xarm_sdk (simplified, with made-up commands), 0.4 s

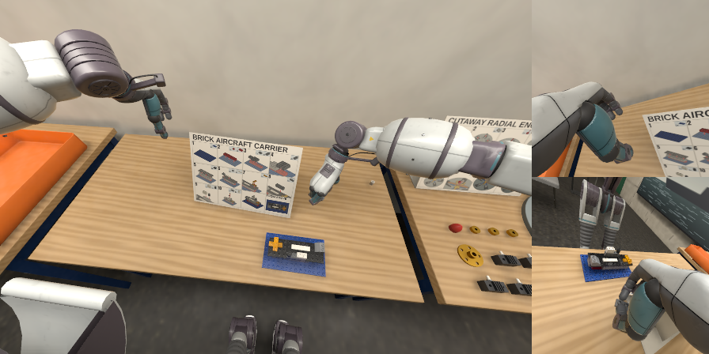R 518 -151 114, 1 -7 -100, -73 68 -5, 2, tips 24 41 134, 27 72 136, 9 56 79. L 588 386 350, 0 0 -100, -93 -36 0, 69, tips 21 -13 153, 30 -103 155, 6 -102 154. Base. Camera 149 9 734, 58 7 -81, 12 -99 0
right.set_servo_cartesian([517.7, -150.6, 113.7, -177.0, -2.5, -133.2])
right.set_gripper_position(13)
right.move_thumb(24.1, 41.4, 133.7)
right.move_index(26.9, 71.5, 135.7)
right.move_middle(8.6, 55.6, 78.5)
left.set_servo_cartesian([588.4, 386.3, 350.0, 180.0, 0.1, -69.2])
left.set_gripper_position(490)
left.move_thumb(21.3, -13.2, 153.2)
left.move_index(30.0, -102.6, 154.7)
left.move_middle(5.7, -102.0, 154.4)
base.move(0.0, 0.0, 0.0)

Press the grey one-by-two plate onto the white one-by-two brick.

right.set_servo_cartesian([423.6, -123.4, 118.3, -177.2, -3.4, -118.8])
right.set_gripper_position(0)
right.move_thumb(25.2, 49.3, 130.2)
right.move_index(28.1, 63.8, 131.8)
right.move_middle(8.6, 55.6, 79.3)
left.set_gripper_position(488)
left.move_thumb(21.5, -13.5, 153.2)
left.move_middle(5.7, -101.7, 154.4)
base.move(0.1, 0.1, 0.0)
